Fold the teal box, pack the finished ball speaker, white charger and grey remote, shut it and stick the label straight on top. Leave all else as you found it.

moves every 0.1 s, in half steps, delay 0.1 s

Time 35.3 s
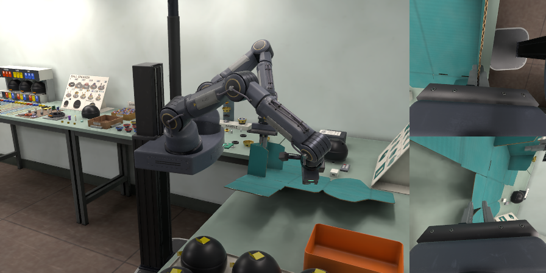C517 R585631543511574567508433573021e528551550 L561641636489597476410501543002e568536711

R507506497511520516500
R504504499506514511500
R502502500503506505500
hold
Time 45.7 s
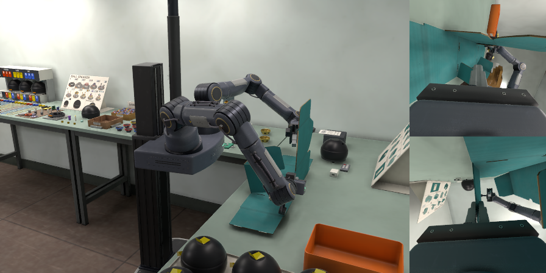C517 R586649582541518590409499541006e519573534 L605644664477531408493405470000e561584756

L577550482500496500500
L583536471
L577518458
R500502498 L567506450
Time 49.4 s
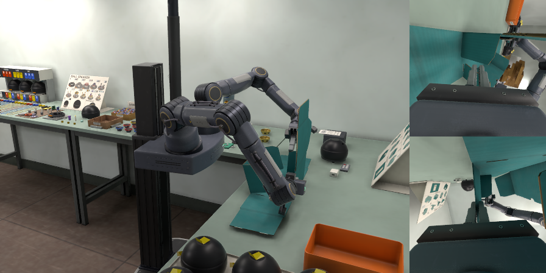C517 R586649582540518590409499541006e519573534 L598647654469553421478415452005e568571746

L483486491527494477540
L484484489527494477540
L486484489527494475530
L485484491527494475500
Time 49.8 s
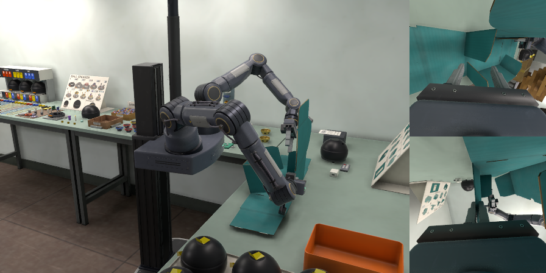C517 R586649582540518590409499541006e519573534 L595643653481572433467431435062e565553741

L483484493527494477500
L485482493527494477500
L485482491527494475500
L485482491527494475500
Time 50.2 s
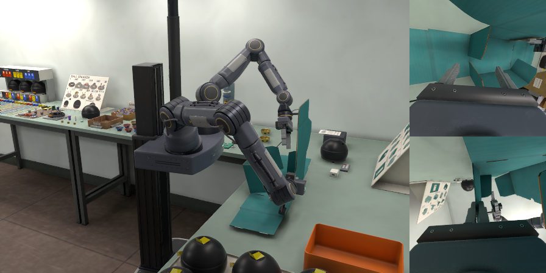C517 R586649582540518590409499541006e519573534 L591639651500587451459456420085e560533727

L485480493527494475500
L485478493527494477500e447438396
L485480493525494476500e444450400
L487480493523494478500e441460405
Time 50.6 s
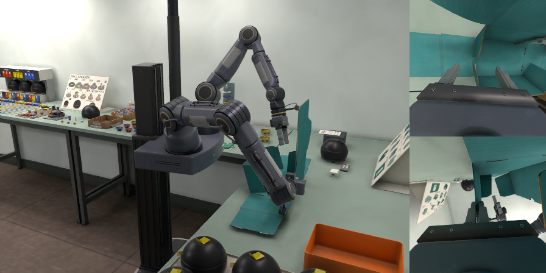C517 R586649582540518590409499541006e519573534 L589636649516593468457477413085e550518705

L489484494518496483500e451474425
L493488497512496488500e467486451
L496494501507498493500e483494472
hold
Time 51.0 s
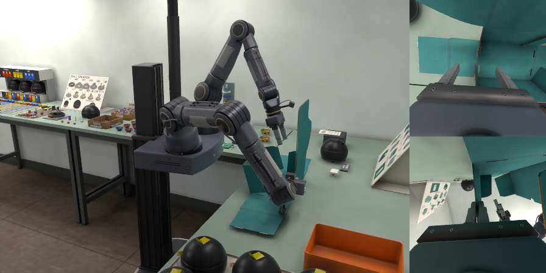C517 R586649582540518590409499541006e519573534 L587632648531593483459498409085e540512690

hold
hold
hold
L498518502
L496542501500498500500
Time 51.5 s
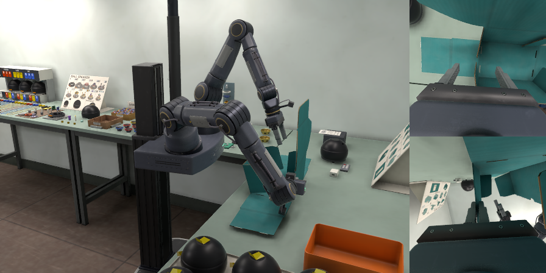C517 R586649582540518590409499541006e519573534 L586632648532593485459500409085e539511688

R502502500492508498500 L494572501
R502502502491508496500 L492588500
R502502500 L492582500500498498500
L498562498
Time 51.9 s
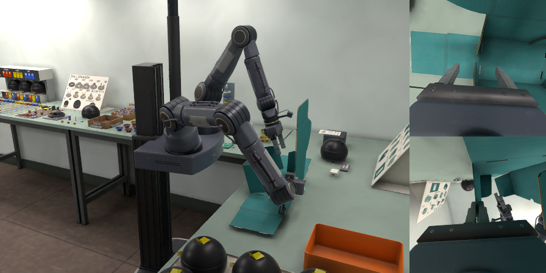C517 R586649582540518590409500541006e519573534 L585646647532594485459500409085e541518666

L505546495
R504502501492508498500 L510534492500500500460
L514520489500500500460
L517512487500500500460
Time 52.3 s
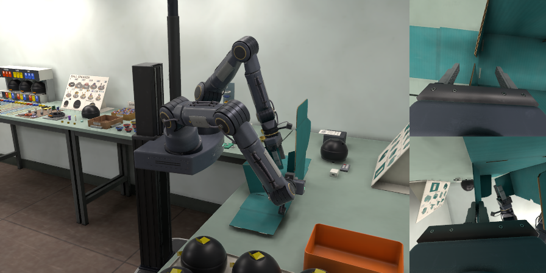C517 R585649582540518590409500541006e519573534 L586657646533593486460501408085e541529649

L521512488
L523512486
L521510488498500498460
L516508491498500498460
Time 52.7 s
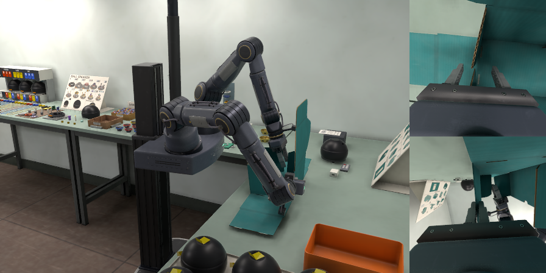C517 R585649582540518590409501541006e519573533 L590658644532594487460501408066e547529654

L509506496498498498460
L504504499498498498460
L500502502498498498472
hold
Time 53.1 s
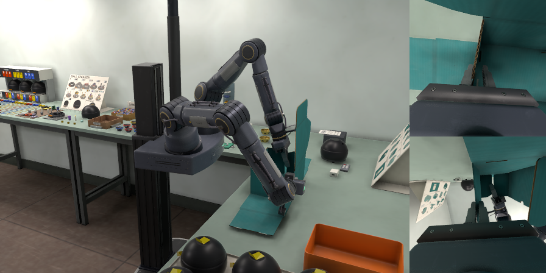C517 R585649582540518590409501541006e519573533 L594659641532594487460500408014e549530656

hold
hold
hold
hold
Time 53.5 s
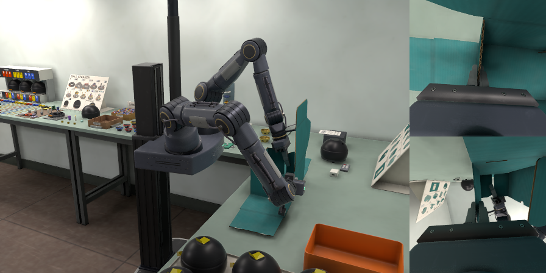C517 R585649582540518590409501541006e519573533 L593659641531594484460497408002e551530658

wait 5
R504500501492508498540
R504500501492508498540
R506500501492508500540
R506500501492508500540
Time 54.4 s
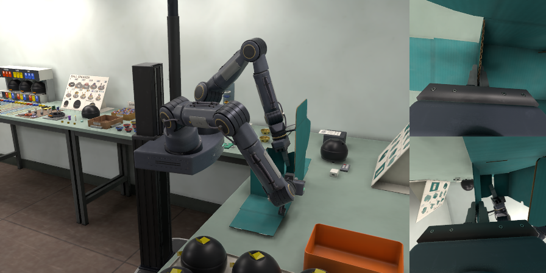C517 R585650582540518590409501541006e519573533 L593659641531594484460497409002e551530658

R502496502494506499536
R499496504
L498506502505502495500
R499498506496500501500
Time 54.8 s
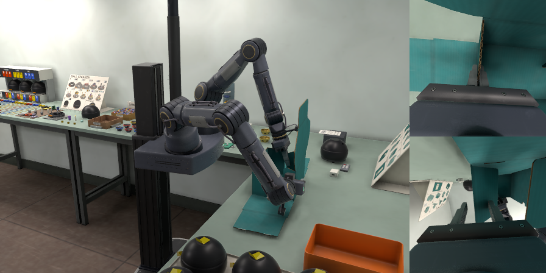C517 R586650581543519588410502544050e518573533 L594659642531594484461498408002e550530657

hold
hold
R491498504496500499500
R479498504496502499500
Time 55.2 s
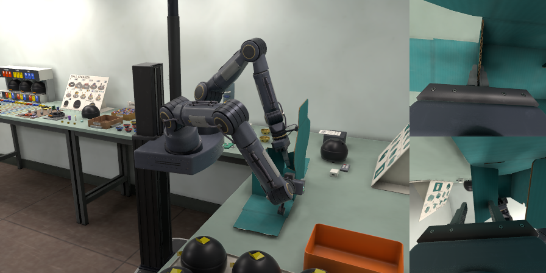C517 R586650581543519588410502544050e518572533 L594659642531594484461497408002e550530658

R466498485496508499500
R460500456496514499500
R456496441494512497460
R457486449487506491460
